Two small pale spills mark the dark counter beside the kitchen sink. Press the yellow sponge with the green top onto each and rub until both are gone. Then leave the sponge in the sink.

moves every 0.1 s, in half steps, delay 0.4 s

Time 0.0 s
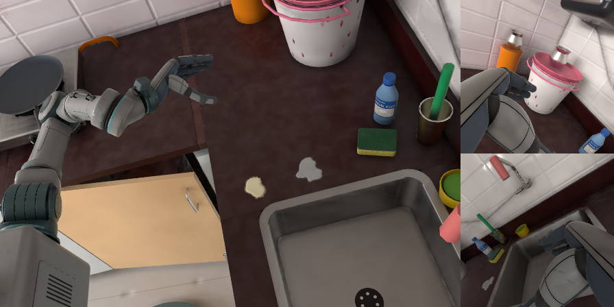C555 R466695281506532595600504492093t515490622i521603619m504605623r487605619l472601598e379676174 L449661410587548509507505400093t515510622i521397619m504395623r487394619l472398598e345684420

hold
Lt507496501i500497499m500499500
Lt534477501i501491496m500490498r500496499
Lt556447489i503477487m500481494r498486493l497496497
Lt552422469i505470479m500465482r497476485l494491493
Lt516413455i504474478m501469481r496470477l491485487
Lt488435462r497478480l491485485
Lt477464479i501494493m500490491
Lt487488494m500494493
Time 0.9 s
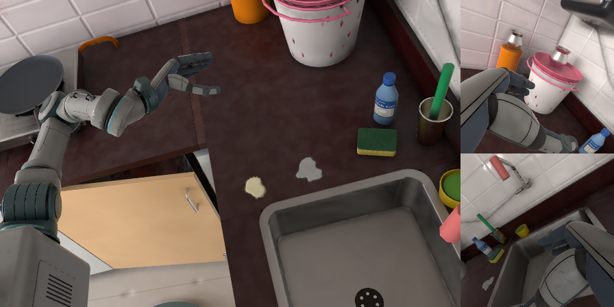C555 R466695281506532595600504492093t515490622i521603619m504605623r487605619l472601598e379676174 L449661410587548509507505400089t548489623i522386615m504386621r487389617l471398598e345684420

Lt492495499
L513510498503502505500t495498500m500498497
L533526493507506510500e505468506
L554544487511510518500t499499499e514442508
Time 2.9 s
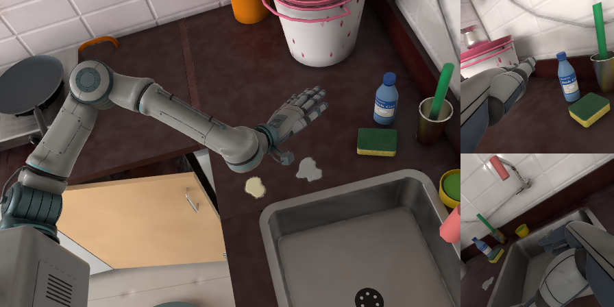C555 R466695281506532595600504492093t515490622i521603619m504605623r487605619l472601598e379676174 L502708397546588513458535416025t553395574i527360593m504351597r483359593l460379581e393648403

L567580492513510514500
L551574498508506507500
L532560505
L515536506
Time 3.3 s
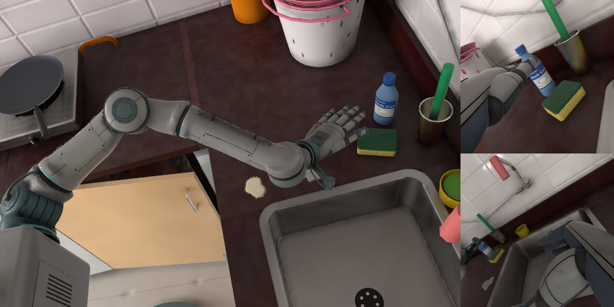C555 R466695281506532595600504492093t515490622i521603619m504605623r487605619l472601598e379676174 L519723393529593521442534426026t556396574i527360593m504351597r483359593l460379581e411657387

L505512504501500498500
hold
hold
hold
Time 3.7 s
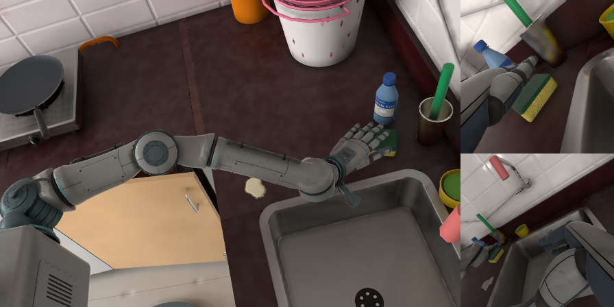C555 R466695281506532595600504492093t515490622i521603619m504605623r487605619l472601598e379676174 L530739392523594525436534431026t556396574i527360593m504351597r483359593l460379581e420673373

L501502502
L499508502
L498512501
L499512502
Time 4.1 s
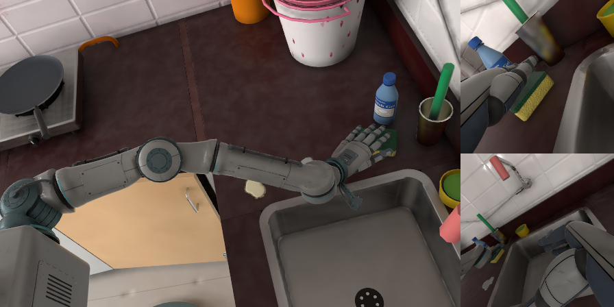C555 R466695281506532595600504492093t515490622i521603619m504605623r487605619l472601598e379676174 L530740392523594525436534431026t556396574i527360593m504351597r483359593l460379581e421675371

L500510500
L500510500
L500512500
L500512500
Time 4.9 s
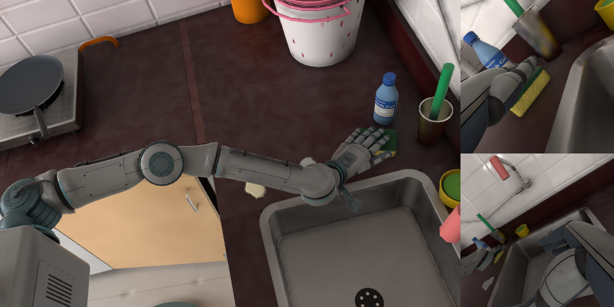C555 R466695281506532595600504492093t515490622i521603619m504605623r487605619l472601598e379676174 L530744393523594525436534431026t556396574i527360593m504351597r483359593l460379581e421678371

L500512500
L500510500
L500514500
L500500500i501500500r499500500
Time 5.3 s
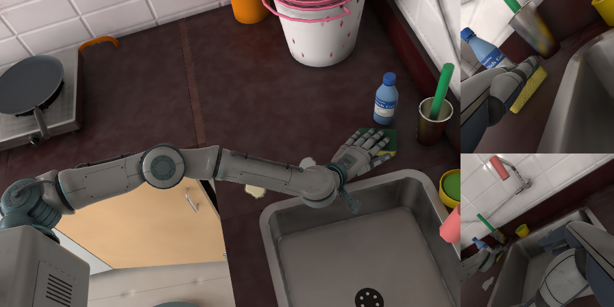C555 R466695281506532595600504492093t515490622i521603619m504605623r487605619l472601598e379676174 L530747393523594525437534431026t556396574i527360593m504351597r483359593l460379581e421680370

Li500501500m500501502r499500500
hold
hold
hold
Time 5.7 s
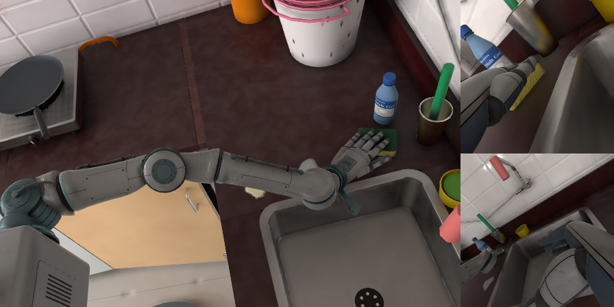C555 R466695281506532595600504492093t515490622i521603619m504605623r487605619l472601598e379676174 L530749393524594526437535431027t556396574i527359592m504349596r483358592l460379581e421682368

Li500501501m500501500
Li500501502m500500499
L498504499i500500501m500501501
L492510498i500501502
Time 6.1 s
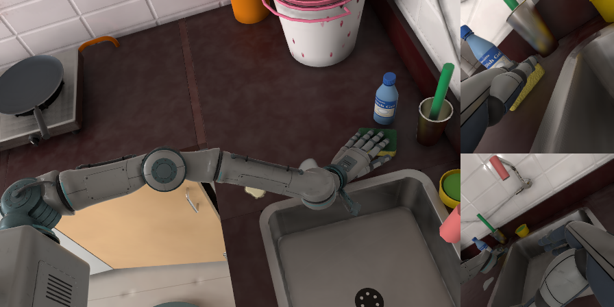C555 R466695281506532595600504492093t515490622i521603619m504605623r487605619l472601598e379676174 L530748393524594526437535431027t556396574i527360591m504350596r482358592l460379581e421681369

L487510496499500502500i500501501r500501500
L479506494m500502503
L471506492i500502502m500503503
L469504491i500502503m500503504r500501502
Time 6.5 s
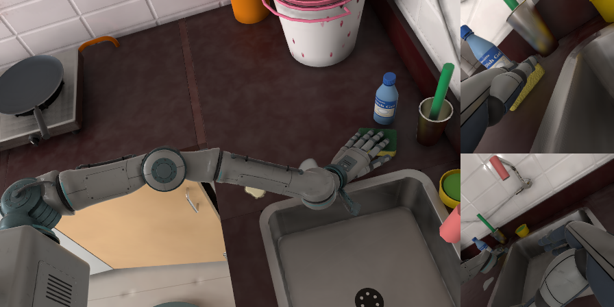C555 R466695281506532595600504492093t515490622i521603619m504605623r487605619l472601598e379676174 L530748393524594525437535431027t556396574i527360592m504350596r482358592l460379581e421681369

L471504492r500502502
L473506492i499502503m500503504
L478506496r500502502
L483504495m500503502
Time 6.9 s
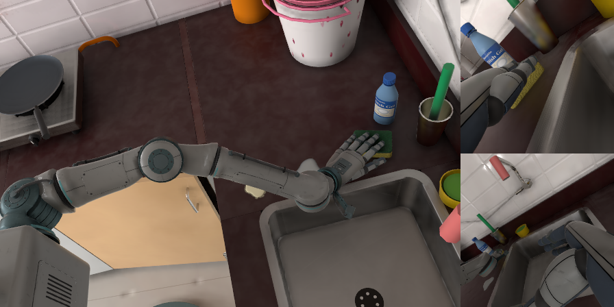C555 R466695281506532595600504492093t515490622i521603619m504605623r487605619l472601598e379676174 L527749392523594526436535431027t556396574i527359591m504349595r482358591l460379581e420676374

L488496497i499502503r500502503
L494484498m500503503r499502503
L498460499494498498500
L499436502489494495500i500500499r500499499
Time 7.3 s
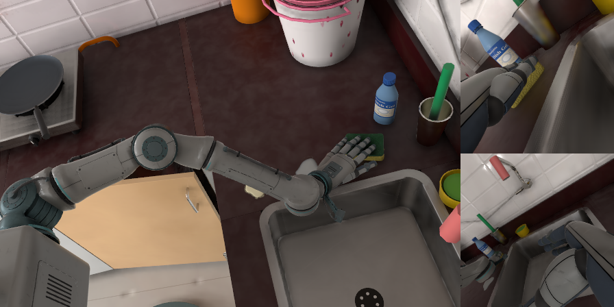C555 R466695281506532595600504492093t515490622i521603619m504605623r487605619l472601598e379676174 L521749390524594526436535431027t556396574i527359592m505350597r483358592l460379581e418672378

L499426504480488490500i500498497m500498498
L498430501475486486500
L499454502480490490500
L501480502
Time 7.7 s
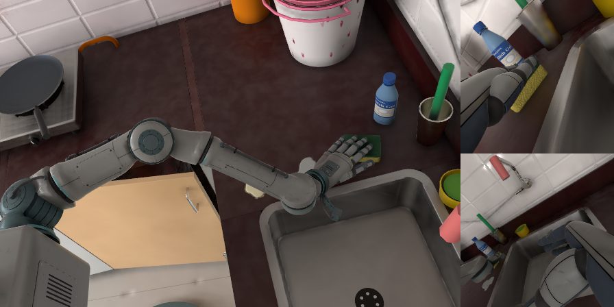C555 R466695281506532595600504492093t515490622i521603619m504605623r487605619l472601598e379676174 L520745389524594525437534431024t556396574i526361594m505353599r482360595l460379581e417667380

hold
hold
hold
Lt506503501i500502503m500500501
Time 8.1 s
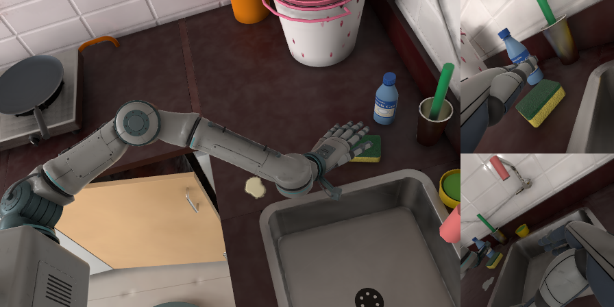C555 R466695281506532595600504492093t515490622i521603619m504605623r487605619l472601598e379676174 L520731389530595513446528421026t556396574i526359592m505351597r483359593l460379581e413660385

Lt519521513i498512512m500508508r500503503
Lt520550531i496522520m499518516r502510510l503504505
Lt496576544i496530522m499533521r503520518l506507509
Lt453588537i497522514m499529516r504528521l509513513
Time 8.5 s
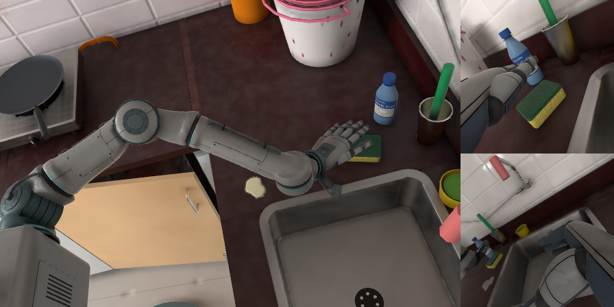C555 R466695281506532595600504492093t515490622i521603619m504605623r487605619l472601598e379676174 L520731390530595512446527421026t556396574i526359592m505351597r483359593l460379581e413660386

Lt445568520i498515508m500522510l508514512
Lt458538503i499508503m500515504
Lt482513498r501508504l503507505
Lt491506497i500504502m500507501r501507502l502504503
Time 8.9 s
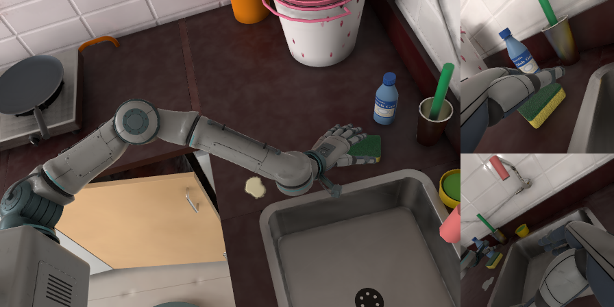C555 R466695281506532595600504492093t515490622i521603619m504605623r487605619l472601598e379676174 L520731390530595512446527421051t575440604i523380611m504368613r484369603l463383585e413660386

L506490508497496497500t495500498i500505502m500506500r500509501l502505503
L513476518493492496500r500506500
L524472532488490492500t499498499m500504500r500504500
L533476543482488491500t499496500i500502500m500501500
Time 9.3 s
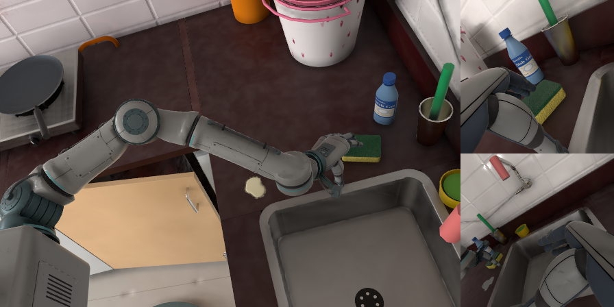C555 R466695281506532595600504492093t515490622i521603619m504605623r487605619l472601598e379676174 L520731390530595512446527421093t520505624i521396619m504394623r487391618l470397597e413660386

L538492549480486490500t500501499i500501500m500501500
L538504547481484488500t500494501i500503501m500502500
L532510541484486489500t500499500i500501501m500503500r500502500l500502501
L525508530488490492500t500501500i500499500m500501500r500501500l499500500
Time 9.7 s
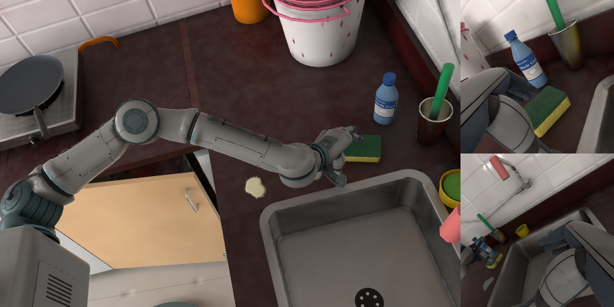C555 R466695281506532595600504492093t515490622i521603619m504605623r487605619l472601598e379676174 L522727392532594510449526418090t516505623i521400620m504399623r487399619l472402600e413660386

L514504517493494494500m500499500r500499500
Li500499500r500499500l500499500
L502500501
hold
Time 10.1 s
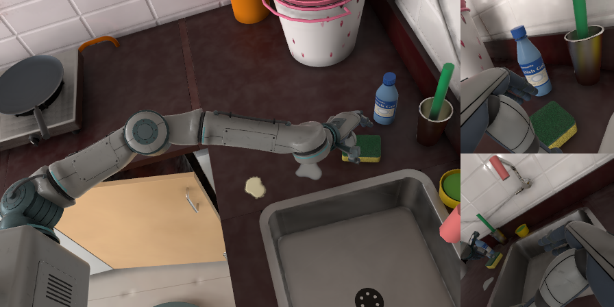C555 R466695281506532595600504492093t515490622i521603619m504605623r487605619l472601598e379676174 L530726403539592500461516409084t515501623i521403621m504402623r488401620l472402601e416668382

hold
L500520500t500499500i500502501m500502500r500502500l500501501
L499536502501502502500t500495501i500503501r500506500l500504502
L501538502t501480501i500510502m500506500l500504502
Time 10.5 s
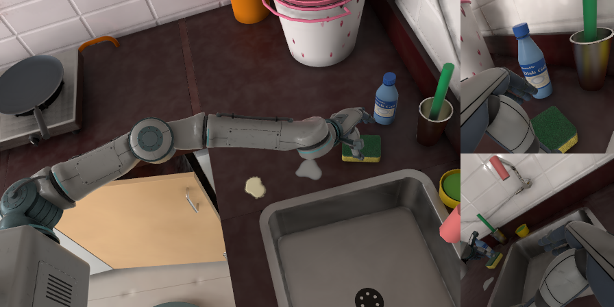C555 R466695281506532595600504492093t515490622i521603619m504605623r487605619l472601598e379676174 L532727405542591498464514408088t515504622i521402621m504401623r488400619l472402600e417671380

L502528501t500491500m500510500r500509500l500507503
L500516500t500493499i500511501m500512500r500511500l500510504
Lt499496499i500515501m500512500r500511500l501510503
Lt499494499i500513500m500512500r500511500l501511503
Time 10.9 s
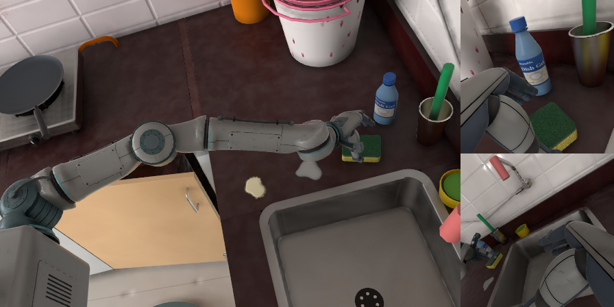C555 R466695281506532595600504492093t515490622i521603619m504605623r487605619l472601598e379676174 L532731405541591498464514408085t515503622i521403621m504402623r488403620l472404601e418673379

Lt500494500i500505500m500511500r500510500l501509502
Lt500493500m500505500r500505500l500503501
Lt500492500i500504500m500504500r500504500l500503501
Lt500492499i500506500m500504499r500505500l500505501
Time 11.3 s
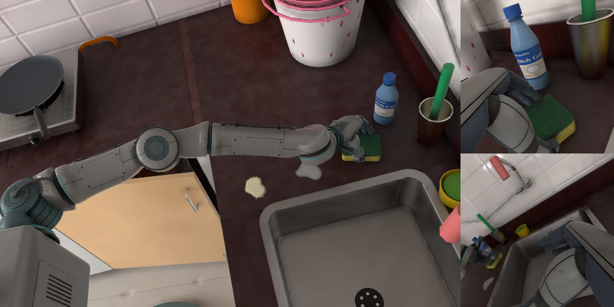C555 R466695281506532595600504492093t515490622i521603619m504605623r487605619l472601598e379676174 L533735405541591498463514408063t515491622i521414623m504413623r488413620l472412605e418676378

Lt502476494i499516498m500510498r500507500l500506501
Lt504460485i499525495m500516496r500507500l500506500
Li499523495m501515496r500507500l500505500
Lt501476491i500516496m501513497r500509499l500507500
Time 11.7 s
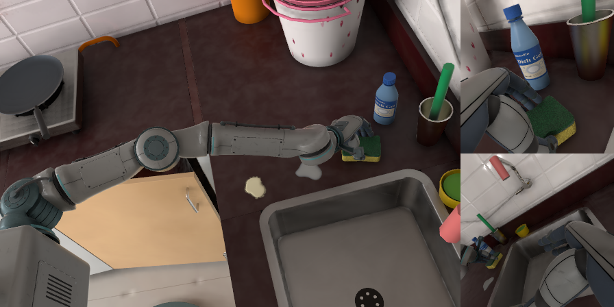C555 R466695281506532595600504492093t515490622i521603619m504605623r487605619l472601598e379676174 L533735405541591498463515408050t515486623i521421623m504422623r488423620l473421607e418676378

Lt499494499i500505500m500510499r500510499l500508500
Lt498501502i500502501r500510499l500507500
Lt497502502i500501501m500508499r500509499l500506500
Lt497501501m501508499r501508499l500505500
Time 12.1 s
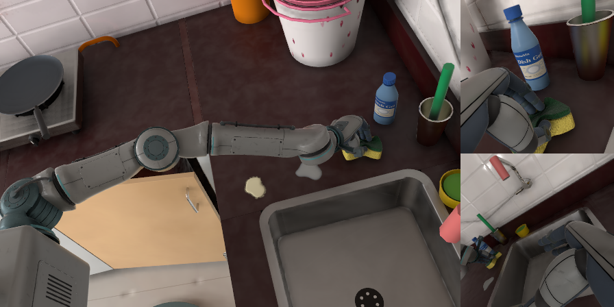C555 R466695281506532595600504492093t515490622i521603619m504605623r487605619l472601598e379676174 L533734405541591498463515408013t519463617i520440621m504431622r487428620l472429608e418675378

Lt497499500i500499500r501508499l501505500
Lt497498500i500498501r501503499
Lt497498500r500503499
Lt497497499i500498501m500505499
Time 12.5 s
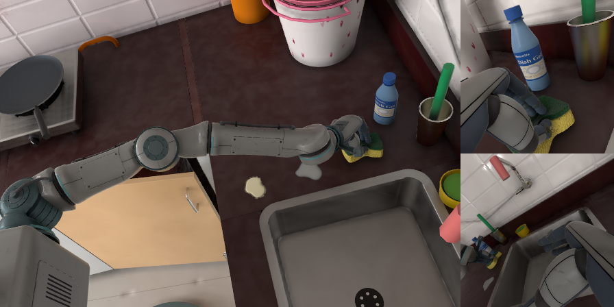C555 R466695281506532595600504492093t515490622i521603619m504605623r487605619l472601598e379676174 L532734405541591498463515408016t519468620i521442622m503434623r487436620l472437608e418675378

Lt497496499r500502499l500502500
Lm500506499
hold
L497496497500502500500t497495499r500502500
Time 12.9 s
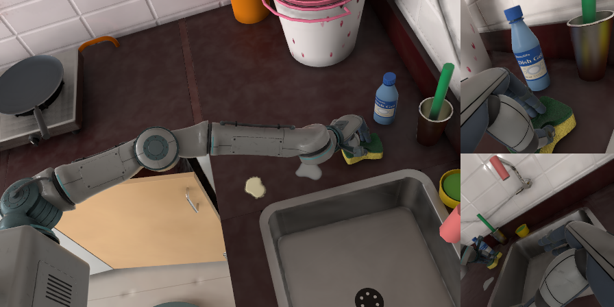C555 R466695281506532595600504492093t515490622i521603619m504605623r487605619l472601598e379676174 L532734405541591498463515408023t518475622i521440622m504435624r487438620l473441608e418675378

L487472496500508500500r500501500
L471458494498514499500
L446464491498524499500r501502499e440448593
L425480484500530500500
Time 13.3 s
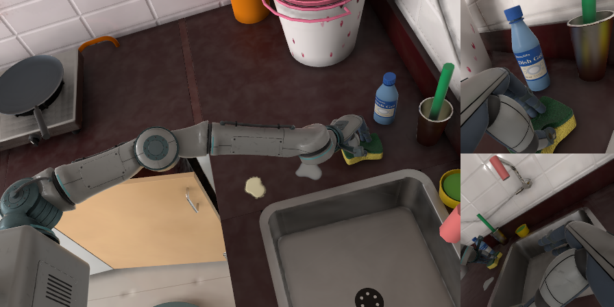C555 R466695281506532595600504492093t515490622i521603619m504605623r487605619l472601598e379676174 L532734406541591498463515408025t518477623i521439622m504435624r487437620l473442608e418675378

L416492480500534500500
L411500476498538499500
L413504477498538499500r500501500
L418508480498534501500
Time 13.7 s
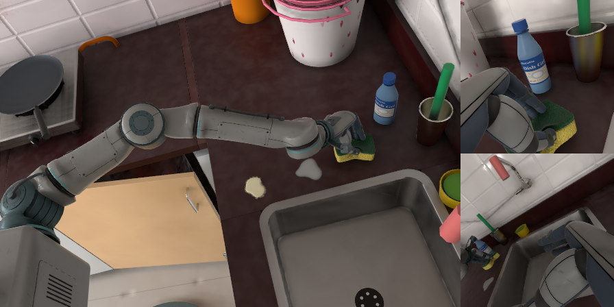C555 R466695281506532595600504492093t515490622i521603619m504605623r487605619l472601598e379676174 L526728404540591494454515413026t517479623i521439622m504436624r487437620l472442608e410666391

L440526485499524502500
L465544490500516500500
L487548496r500502499
L498538501
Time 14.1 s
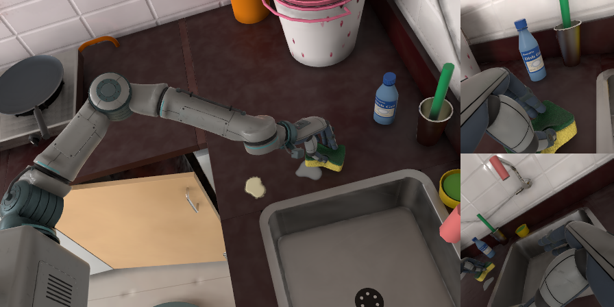C555 R466695281506532595600504492093t515490622i521603619m504605623r487605619l472601598e379676174 L508727398538591484433515427027t517479623i521439622m504436624r488438620l472442608e391661408

L500522500499500502500
Lr500501500
hold
L501514502
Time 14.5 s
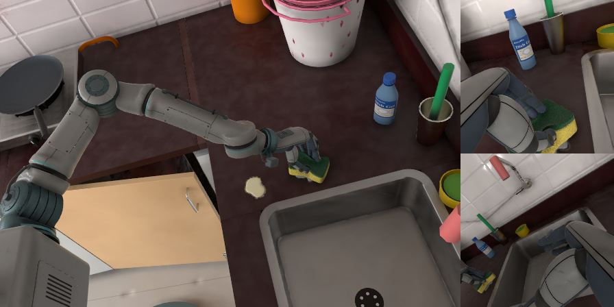C555 R466695281506532595600504492093t515490622i521603619m504605623r487605619l472601598e379676174 L499734396536591479424515437027t517479623i521439622m504436624r487437620l472442608e384664413

hold
L502512501
L510512493
L520512489499500504500
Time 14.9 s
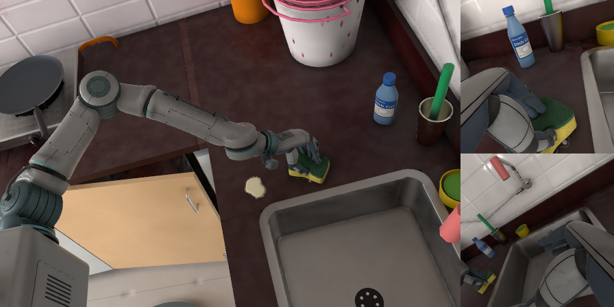C555 R466695281506532595600504492093t515490622i521603619m504605623r487605619l472601598e379676174 L499735396536591479424515437027t518479623i521439622m504436624r487437620l473442608e384665413

L521512506
L514512525r500502499
L492512533
L472510531
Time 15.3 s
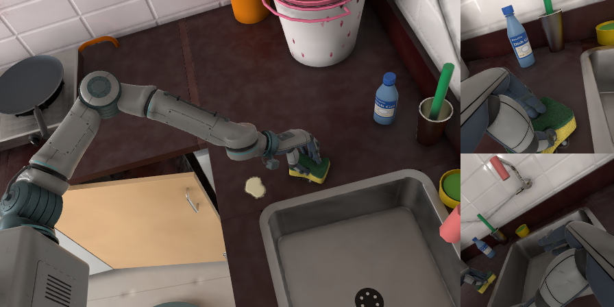C555 R465695281506532595600504492093t515490622i521603619m504605623r487605619l472601598e379676174 L499735395536591479424515437027t518480623i521439622m504437624r487436620l473442608e385665413

L460512509500498500500
L459512482r500501500
L483512460r500501500
L512512451
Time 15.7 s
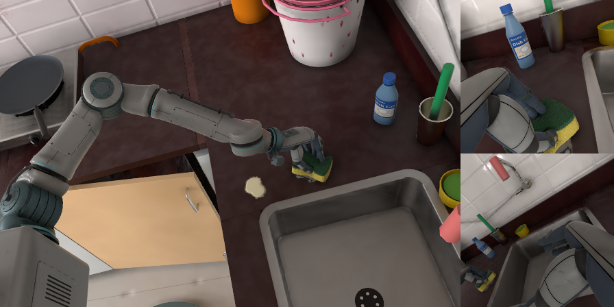C555 R466695280506532595600504492093t515490622i521603619m504605623r487605619l472601598e379676174 L501735398535591478424514437028t519481623i521440622m504437624r487438619l473443608e386664412

L539512468
L556512495
L546512528
L522512552
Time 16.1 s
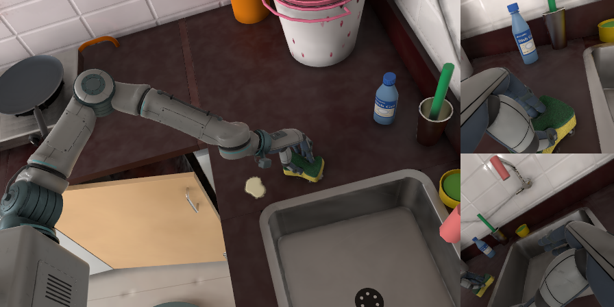C555 R466695281506532595600504493093t515490622i521603619m504605623r487605619l472601598e379676174 L494735397536591478424515436028t519479623i521438623m504435625r487436620l473442608e381665415

L484512556
L454512543
L444512507
L452512473
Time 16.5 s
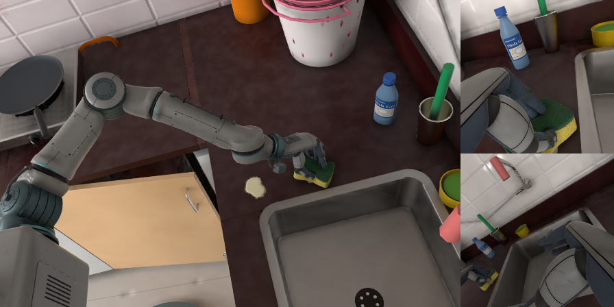C555 R465695280506532595600504492093t515490622i521603619m504605623r487605619l472601598e379676174 L502735392535591478424514437027t517481623i521440622m504437624r487437620l473442608e389663410

L481512451
L510512443
L517512457
L509512482
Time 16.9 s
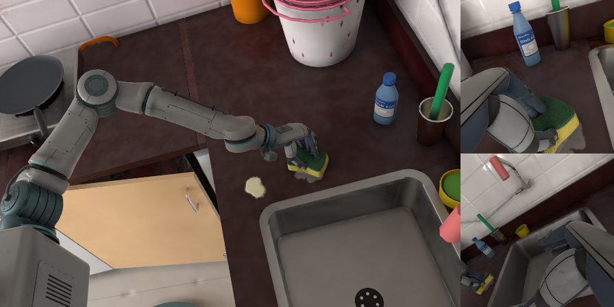C555 R466695281506532595600504492093t515490622i521603619m504605623r487605619l472601598e379676174 L496736400536591478424514437028t519480623i521438623m504435625r487436620l473442608e382664414

hold
hold
L493486496498504501500
L481464494499510502500
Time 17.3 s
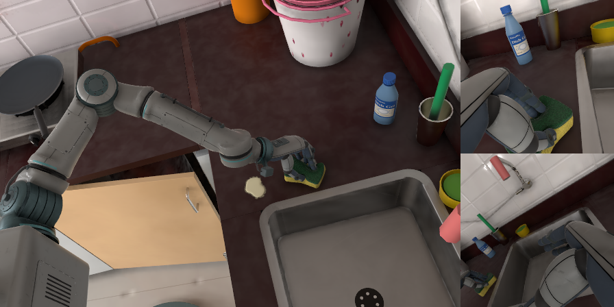C555 R465695281506532595600504492093t515490622i521603619m504605623r487605619l472601598e379676174 L496736391535591479424515436027t517479623i521438623m504436624r487436620l472442608e384663413

L454460493499522502500
L426466491500532500500
L409482490498536499500
L409496490498536499500
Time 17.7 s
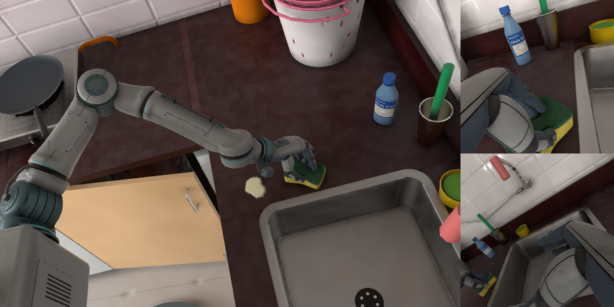C555 R466695281506532595600504492093t515490622i521603619m504605623r487605619l472601598e379676174 L495734390535591478423514437027t517479623i521438623m504436624r487436620l472442608e383662413

L414504487500536500500
L422508488499534502500
L441526489499526502500
L464544494500516500500
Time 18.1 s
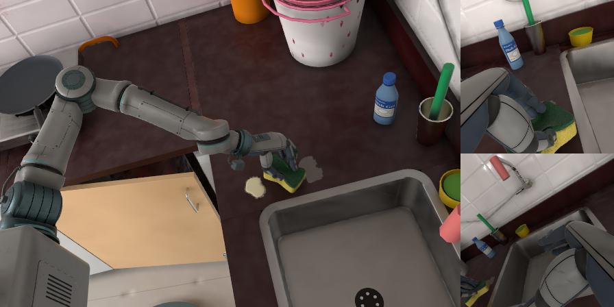C555 R466695281506532595600504492093t515490622i521603619m504605623r487605619l472601598e379676174 L484728388530591473414514451027t517479623i521439622m504436624r487436620l472442608e366664419

L486546498
L498538501
L498526499
hold
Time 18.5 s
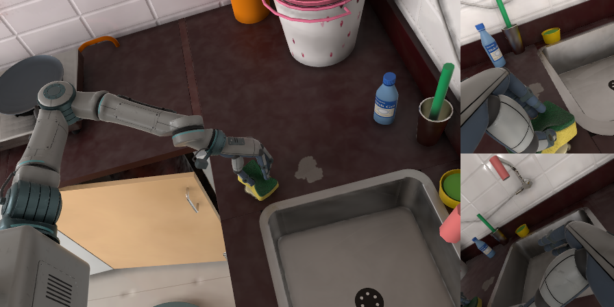C555 R466695281506532595600504492093t515490622i521603619m504605623r487605619l472601598e379676174 L465730385522591465404514475027t517479623i521439622m504436624r487436620l472442608e348677421

L499516502497500503500
hold
hold
L498514499
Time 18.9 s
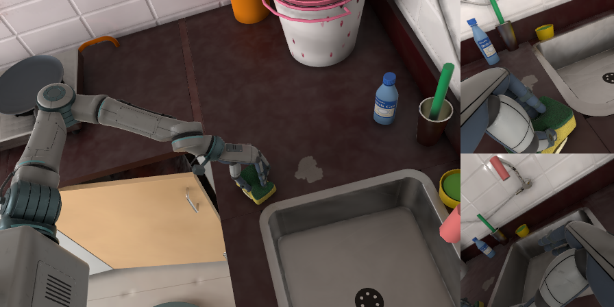C555 R465695281506532595600504492093t515490622i521603619m504605623r487605619l472601598e379676174 L463736385522591465404515478027t518479623i521439622m504436624r487436620l472442608e347677421

hold
hold
hold
hold
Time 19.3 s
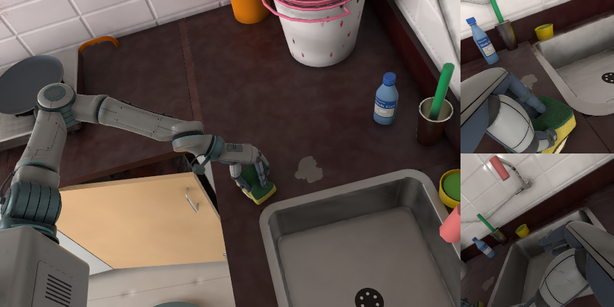C555 R466695281506532595600504492093t515490622i521603619m504605623r487605619l472601598e379676174 L463736385522591464403515479027t518479623i521439622m504436624r487436620l473442608e347677421

hold
hold
hold
hold
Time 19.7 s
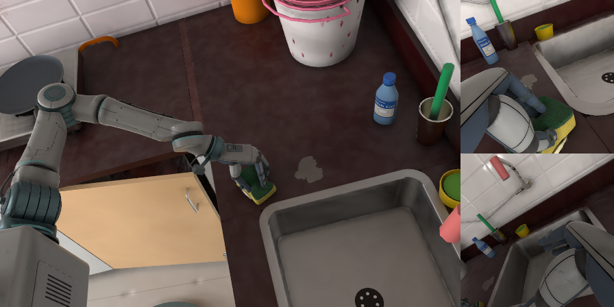C555 R466695281506532595600504492093t515490622i521603619m504605623r487605619l472601598e379676174 L463736385522591464403515479027t518479623i521439622m504436624r487436620l473442608e347677421

hold
hold
hold
hold
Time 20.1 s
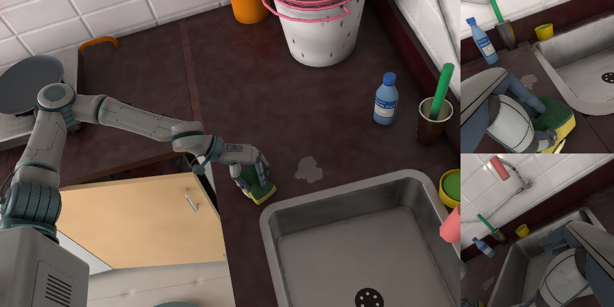C555 R466695281506532595600504492093t515490622i521603619m504605623r487605619l472601598e379676174 L463736385522591464403515479027t518479623i521439622m504436624r487436620l473442608e347677421

hold
hold
hold
hold
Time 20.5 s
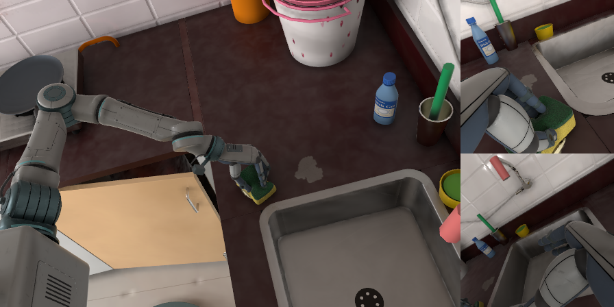C555 R466695281506532595600504492093t515490622i521603619m504605623r487605619l472601598e379676174 L463736385522591464403515479027t518479623i521439622m504436624r487436620l473442608e347677421

hold
L501512496
L505512491501498504500
L506512493
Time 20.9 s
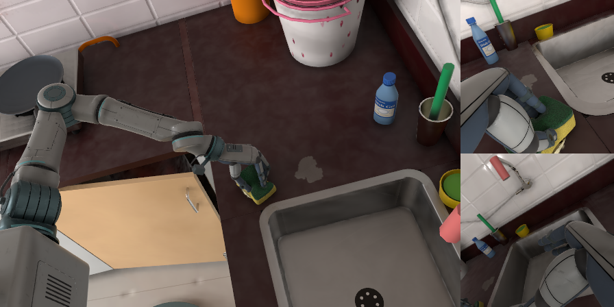C555 R466695281506532595600504492093t515490622i521603619m504605623r487605619l472601598e379676174 L463736385522591464403515479027t518479623i521439622m504436624r487436620l473442608e347677421

L504510501
L497510512
L488510521
L482510520
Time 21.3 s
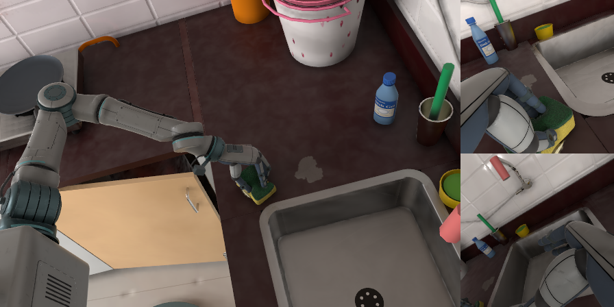C555 R465695281506532595600504492093t515490622i521603619m504605623r487605619l472601598e379676174 L463736384521591465403514478027t518480623i521439622m504437624r487436620l473442608e348677421

L482510513
L490512499
L503512484
L516512475
